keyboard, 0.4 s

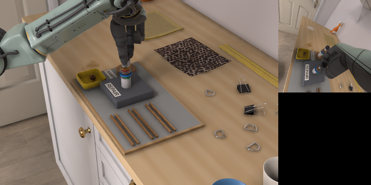R -49 549 984, 0 100 0, 9 0 100, 15, tips 19 40 148, 30 75 149, 8 73 149, -14 49 77. Camera 1582, -1 56 83, 100 2 0

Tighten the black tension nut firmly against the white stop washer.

> a1 f1 e17 x15 thumb 0 5 -2 index 0 -3 -1 middle 0 -3 -1 ring 0 1 -4
